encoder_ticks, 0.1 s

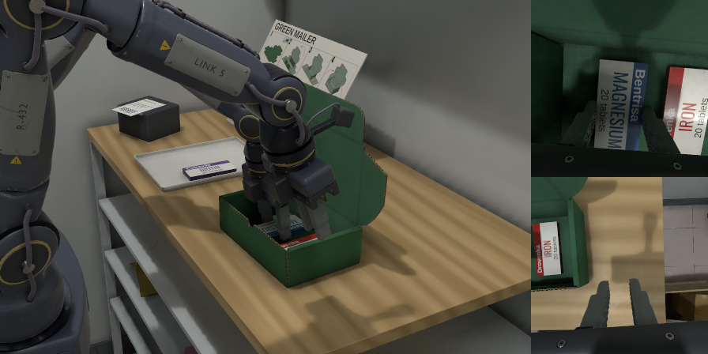R joints -15 11 -24 108 -16 40 -5, 473 -294 951, 34 2 -94, 7 -100 0, 22. L joints -35 59 -5 76 -24 49 51, 534 -64 822, 17 1 -99, 7 -100 0, 50. Torso joints 448. Base. Camera 17 -1002 1411, 42 80 -42, 89 -46 0
1875,2177,1774,3272,1867,2507,1994,22,1652,2723,1986,2917,1774,2608,2627,50,448,0,0,2048

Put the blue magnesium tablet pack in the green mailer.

1875,2177,1774,3272,1866,2507,1994,22,1653,2726,1985,2918,1774,2604,2628,61,448,0,0,2048
